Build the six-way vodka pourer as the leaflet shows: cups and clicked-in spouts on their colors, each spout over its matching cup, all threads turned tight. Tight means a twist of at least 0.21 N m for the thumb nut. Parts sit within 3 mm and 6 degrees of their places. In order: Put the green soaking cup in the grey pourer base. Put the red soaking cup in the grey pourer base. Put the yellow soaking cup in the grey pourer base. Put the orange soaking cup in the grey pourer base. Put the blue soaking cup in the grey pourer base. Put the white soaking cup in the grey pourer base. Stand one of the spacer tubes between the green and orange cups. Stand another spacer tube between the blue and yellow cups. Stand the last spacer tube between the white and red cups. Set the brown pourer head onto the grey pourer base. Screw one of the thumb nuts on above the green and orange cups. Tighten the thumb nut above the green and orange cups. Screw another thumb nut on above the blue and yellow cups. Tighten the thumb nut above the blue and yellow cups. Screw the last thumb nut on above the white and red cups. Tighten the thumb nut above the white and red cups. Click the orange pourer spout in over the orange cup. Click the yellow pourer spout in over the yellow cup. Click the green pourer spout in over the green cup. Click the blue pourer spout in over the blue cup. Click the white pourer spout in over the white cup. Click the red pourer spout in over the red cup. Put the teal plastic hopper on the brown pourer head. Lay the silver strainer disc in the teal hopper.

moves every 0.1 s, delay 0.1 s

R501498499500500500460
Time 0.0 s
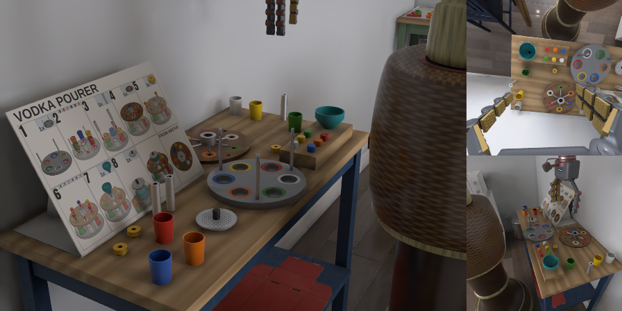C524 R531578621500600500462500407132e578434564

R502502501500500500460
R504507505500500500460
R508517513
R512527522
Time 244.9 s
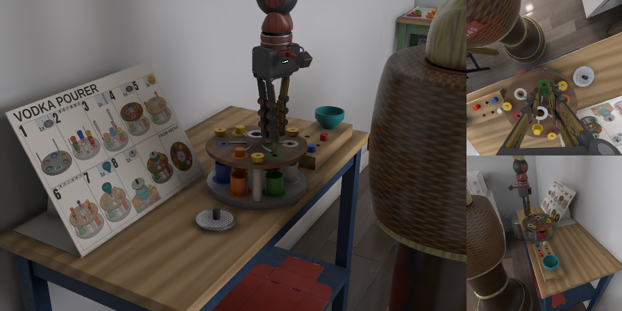C524 R520614540501600500423500436019e542442536

hold
hold
R502503500
R502509500
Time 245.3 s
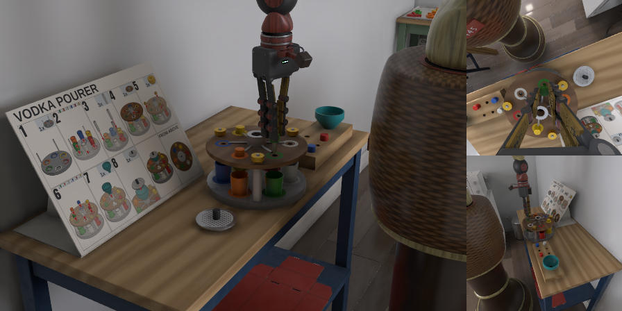C524 R520614540501600500423500436019e541443536

R502514500
R501516500
R501514501
R501510501
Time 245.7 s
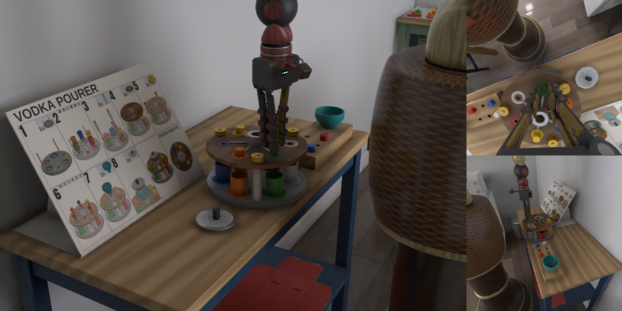C524 R520621540501600500423500436019e536448537

R502511501
R502513500
R502514500
hold
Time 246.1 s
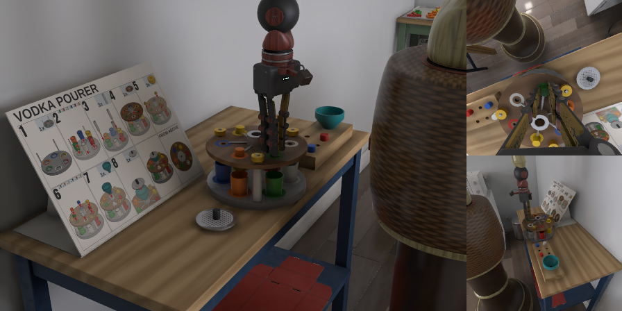C524 R521622540500600500423500436019e534450538

hold
R501505501
R501498501
R501497501
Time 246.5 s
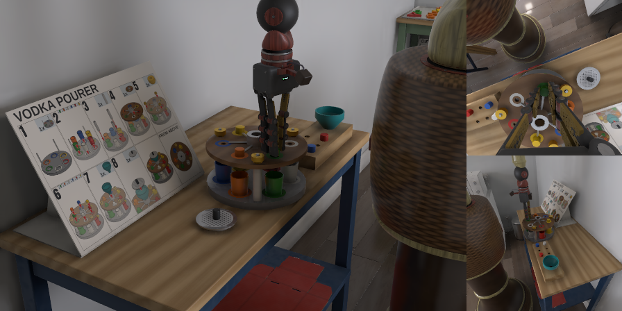C524 R521622540501600500423500436019e535450538

R501496501
hold
hold
hold
R501497501500500501511
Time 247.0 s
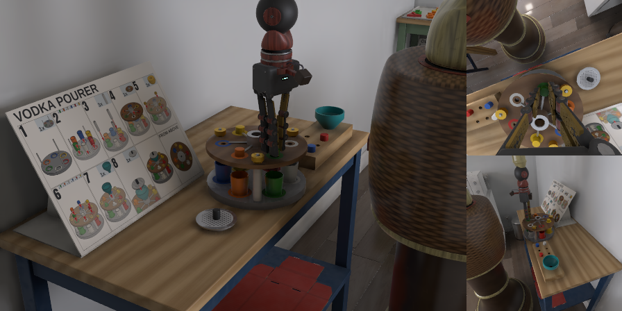C524 R521622540501600500423500436019e535450538

hold
hold
hold
hold
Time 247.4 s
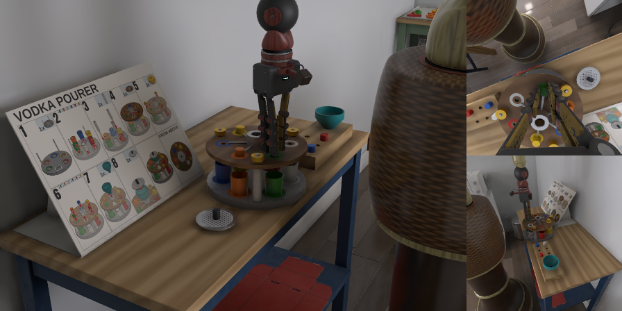C524 R520622540500600500423500436021e535450538

R502498500
R502492500
R502484501
R503476504500499500500
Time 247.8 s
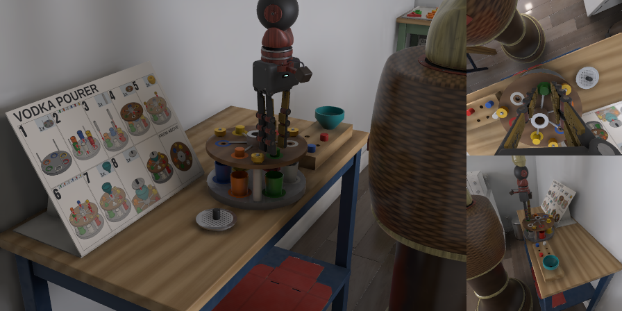C524 R520619540500600500423500436030e538447537

R507473509
R514476522500498500500
R521482535499497500500
R525490543499497500500
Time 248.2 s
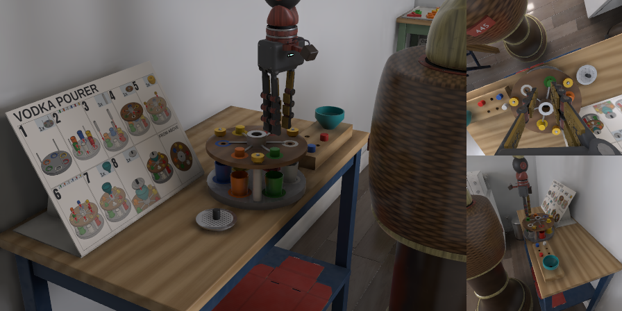C524 R525610548500600499425499433030e548439542

R526495546500497499500
R528501546501497499500
R528505546501497500500
R528511545500497500500
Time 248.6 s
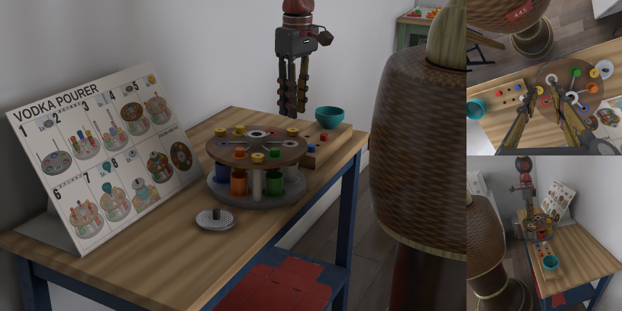C524 R534609565500600499428499431030e554438552

R527515544500497499500
R524523541501496499500
R521530534501496500500
R514537523501497500500
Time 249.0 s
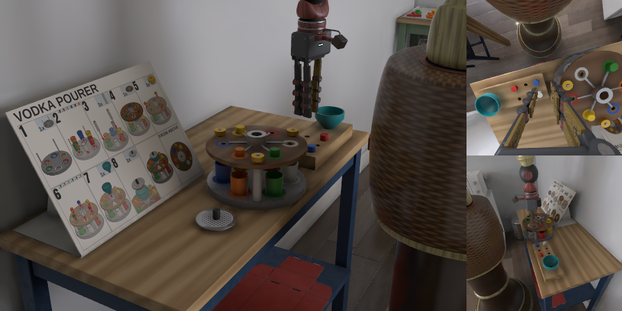C524 R545619584500600499432499427030e558447573

R508538512501498500500
R504531503
R502520499
R501509498
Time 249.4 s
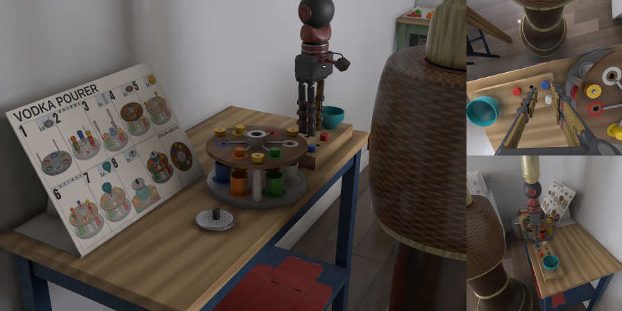C524 R547632588501600499433500426030e553458582

hold
hold
hold
hold
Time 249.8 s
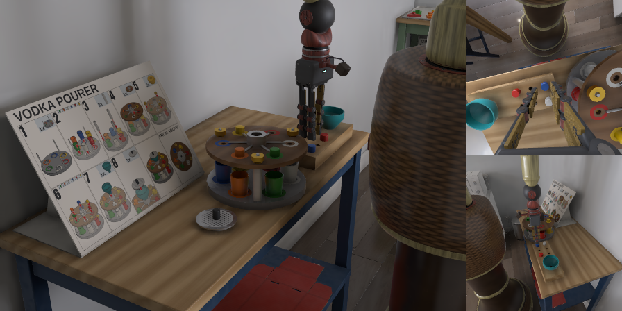C524 R547633588501600499433500426030e553459582

hold
R500498498
R500498497
hold
hold
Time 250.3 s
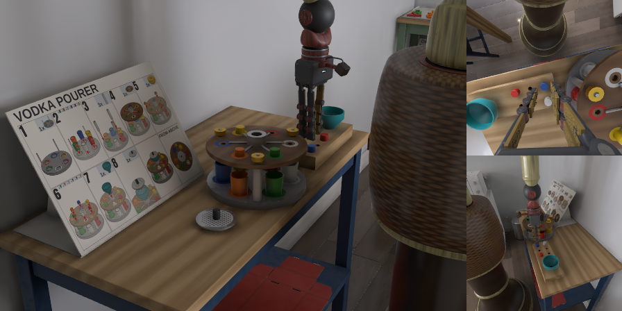C524 R547633587501600499433500426030e552459582

hold
R501503499
R501507499
R501513499
R501515499500500500483
